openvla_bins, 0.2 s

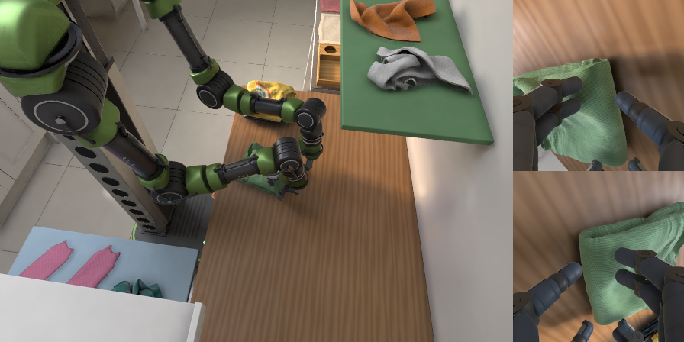R 80 47 1031, -28 23 93, -83 -55 -11, 32, tips 0 -25 146, 12 24 147, -12 24 147. L 132 -38 1084, -33 34 88, 65 76 -5, 32, tips 0 25 146, 12 -24 147, -12 -25 147. Base. Camera 1766, 0 -51 -86

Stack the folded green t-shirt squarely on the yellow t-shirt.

128 129 129 128 128 128 63 128 128 128 128 128 128 128 128 128 128 129 129 128 128 128 65 128 128 128 128 128 128 128 128 128 128 128 128
